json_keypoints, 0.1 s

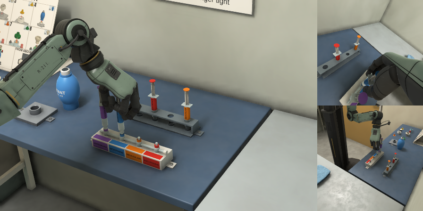R 434 -260 137, 15 18 -97, -7 -98 -19, 30, tips 19 31 149, 31 80 150, 8 81 150, -14 49 78. Base. Camera -734 -680 903, 82 21 -52, 22 -97 -5
{"arm": {"points": [416.9, -281.5, 253.7, 436.3, -235.6, 141.6, 432.7, -284.9, 132.1], "thumb": [18.6, 31.1, 149.0], "index": [31.1, 80.4, 149.9], "middle": [8.1, 80.6, 150.4], "ring": [-13.6, 48.8, 78.1]}, "base": [0.0, 0.0, 0.000]}

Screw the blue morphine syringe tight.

{"arm": {"points": [421.6, -283.6, 253.5, 428.0, -235.0, 141.1, 439.2, -283.4, 132.1], "thumb": [18.8, 30.6, 149.0], "index": [31.1, 79.9, 149.9], "middle": [8.1, 80.7, 150.4], "ring": [-13.3, 48.4, 79.4]}, "base": [0.1, 0.0, 0.000]}
